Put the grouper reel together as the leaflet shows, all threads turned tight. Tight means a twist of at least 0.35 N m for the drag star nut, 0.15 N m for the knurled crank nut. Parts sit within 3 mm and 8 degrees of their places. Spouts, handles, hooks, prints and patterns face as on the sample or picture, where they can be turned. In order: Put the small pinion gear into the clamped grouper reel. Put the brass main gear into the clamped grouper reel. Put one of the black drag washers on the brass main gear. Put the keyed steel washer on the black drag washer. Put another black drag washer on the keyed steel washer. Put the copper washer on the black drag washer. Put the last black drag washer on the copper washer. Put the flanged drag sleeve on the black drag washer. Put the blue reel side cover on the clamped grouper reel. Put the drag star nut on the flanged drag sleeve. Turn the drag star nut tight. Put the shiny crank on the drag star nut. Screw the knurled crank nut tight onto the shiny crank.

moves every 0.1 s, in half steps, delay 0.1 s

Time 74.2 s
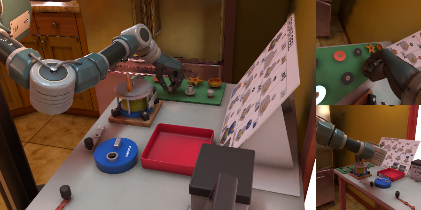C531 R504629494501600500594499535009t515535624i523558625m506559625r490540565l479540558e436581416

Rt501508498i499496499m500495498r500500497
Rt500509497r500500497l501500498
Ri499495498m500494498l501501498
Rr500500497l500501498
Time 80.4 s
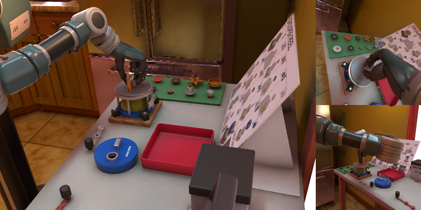C531 R477607469500600500590500544013t515531624i524559625m507561626r490543556l478542550e411566389

R544478524500502500500t500492500i500510500m500509500r500498503l500498503
R564484534500504498500t500487499i500515500m500513500r500499503l500499503
R577496541498506500500t500482500i500518500m500517500r500498507l501498506
R582502544498506500500t500488500l501499503
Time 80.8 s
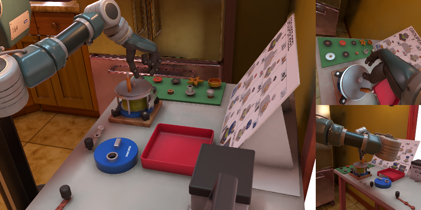C531 R489604474500600500591501542041t515518624i524574625m507574626r490542560l478541554e423567396

R584508545500508498500t500495500r500500504l501498503
R583512542500508498500r500500502l501499503
R583516542500506498500r500500502
R585520543500506498500
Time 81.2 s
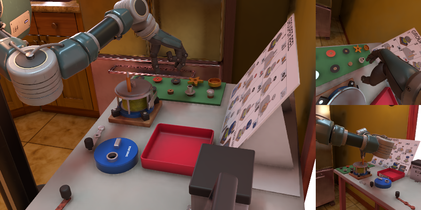C531 R508606483499600500593501537052t515513624i524580625m507581626r490541564l479539558e436569409

R584524545500508498500r500500501l500500501
R583526542498508498500r500499501
R581530542498506498500
R579534540500506498500
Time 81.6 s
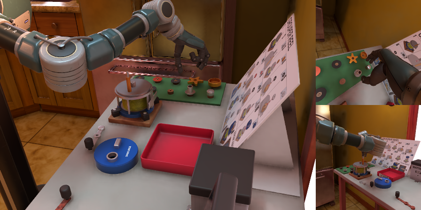C531 R526612492499600500595501533052t515513624i524580625m507581626r490540566l479539559e446570424

R577540539500508498500
R572546536498508498500
R555550530498506498500
R537548520
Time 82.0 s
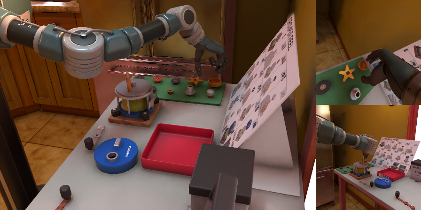C531 R541621499499600499596501528052t515513624i524580625m507581626r490540566l479539559e452572442

R516540510
R505530503
R500518502500502498500
R497510503
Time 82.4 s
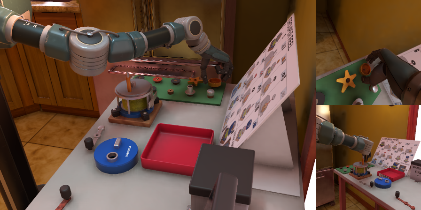C531 R544628500500600500596500527052t515513624i524580625m507581626r490540566l479539559e452574446

hold
hold
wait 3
R500500500t500505500i499495500m500494500
R500502500
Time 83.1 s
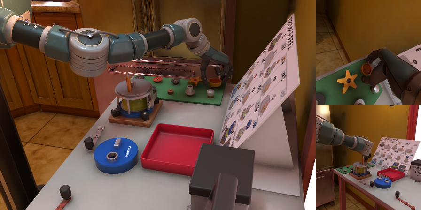C531 R544629500500600500596500527052t515513624i524580625m507581626r490540566l479539559e452574446

Rt500505500i500495500m500494500
R498500502t500504500i500495500m500494500
Rt500504500i500495500m500494500
Rt500499500i500495500m500494500
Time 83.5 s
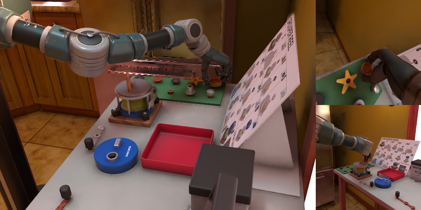C531 R544629500500600500596500527040t515518624i524574625m507573626r490540566l479539559e452574446

Rt500501500i500499500m500498499
Rt501509499i500497499m499496498r500500499
Rt501518497i499495499m499494498r500500497l501501498
Rt502522495i499491498m499491497
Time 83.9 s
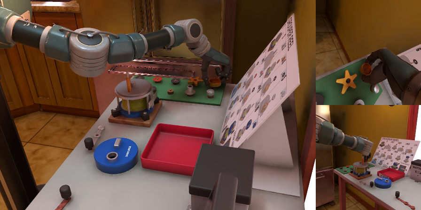C531 R544629500500600500596500527038t515518624i524572625m506571625r490540566l479539559e452574446

Rt501520496m500491497r500500497l501500497
Rt501520496i499489498m500489497r500500497l500500498
Rl500500498
Rr500500497l500500498
